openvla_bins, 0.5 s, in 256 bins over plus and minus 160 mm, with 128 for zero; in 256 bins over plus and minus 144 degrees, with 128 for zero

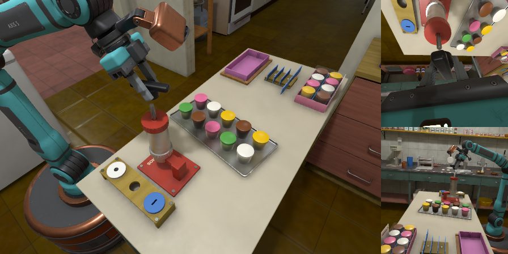R -95 -90 528, 48 70 53, 31 -70 64, 36. Base. Camera 642, -4 -69 -73

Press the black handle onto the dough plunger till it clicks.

128 132 132 128 128 128 0 128 128 128
